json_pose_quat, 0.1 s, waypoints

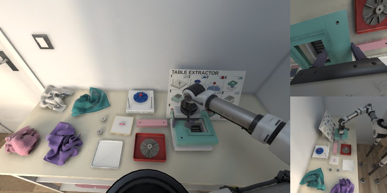R 611 -170 110, 0 0 -100, -3 100 0, 72. Base. Head 2 46. Camera 251 3 678, 70 3 -72, 4 -100 0
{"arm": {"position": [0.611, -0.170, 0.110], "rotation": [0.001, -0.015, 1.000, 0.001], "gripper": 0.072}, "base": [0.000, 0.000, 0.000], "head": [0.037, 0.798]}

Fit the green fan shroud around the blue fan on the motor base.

{"arm": {"position": [0.610, -0.160, 0.148], "rotation": [0.001, -0.058, 0.998, 0.001], "gripper": 0.062}, "head": [0.036, 0.797]}
